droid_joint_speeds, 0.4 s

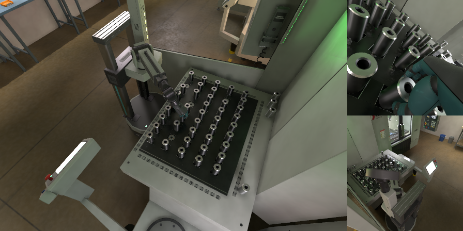R joints 36 88 26 19 -55 -33, 575 -300 65, 1 0 -100, 99 -16 1, 41, tips 16 18 122, 24 73 123, 7 73 123, -7 29 64, -17 31 56. Torso joints 623. Base. Camera 868 -1031 1216, -25 50 -83, 89 45 0

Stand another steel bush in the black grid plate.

[0.00, -0.04, 0.001, 0.01, 0.03, -0.02, 0.71, -0.012, -0.085, 0.030, 0.006, 0.043, 0.010, 0.004, 0.043, 0.015, 0.001, 0.001, 0.003, 0.000, 0.000, 0.000, 0.000, 0.000, 0.000, 0.000]
